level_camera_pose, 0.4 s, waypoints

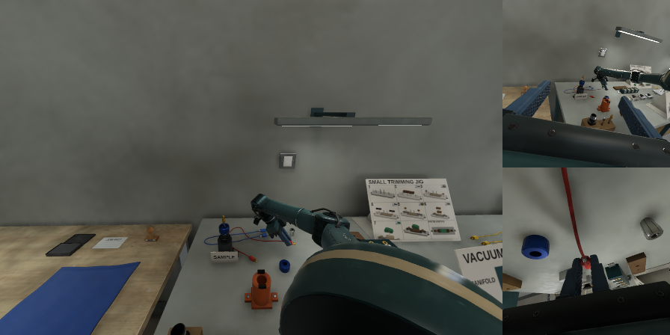R 158 526 583, 58 80 -14, 28 -3 96, 15. L -344 193 44, 39 7 92, 92 3 -39, 110. Base. Head -51 18. Camera 592, 0 32 95, 100 0 0
R539632396558580486528497596015 L414548261539507592592503461110 B500500500 E500500

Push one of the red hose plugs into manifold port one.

R546616396538592499551480584000
